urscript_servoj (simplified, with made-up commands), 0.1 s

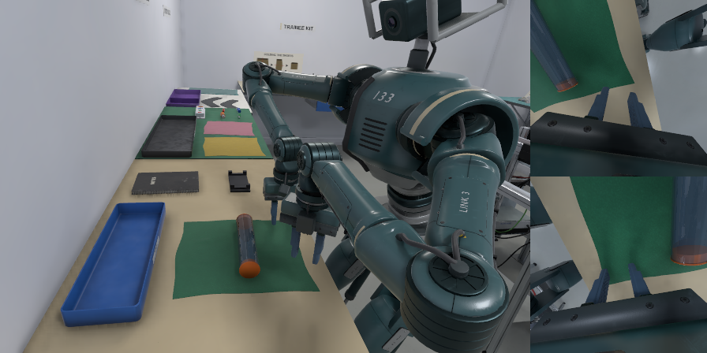R joints 96 19 -119 125 -101 65 17, 286 -50 23, 0 -1 -100, 100 0 0, 34. L joints 62 56 -73 141 -104 97 142, 281 180 86, 0 -1 -100, -86 50 0, 34. Torso joints 415. Base. Camera 452 694 493, -13 -90 -41, -99 12 6
right: servoj([1.6814, 0.3239, -2.0771, 2.1844, -1.7615, 1.1347, 0.3046])
right: rq_move(175)
left: servoj([1.0884, 0.9740, -1.2664, 2.4635, -1.8111, 1.7013, 2.4747])
left: rq_move(175)
set_torso([0.415])
set_base([0.000, 0.000, 0.0000])

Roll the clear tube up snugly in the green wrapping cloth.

left: servoj([1.0648, 0.9481, -1.2668, 2.4627, -1.8388, 1.7091, 2.6588])
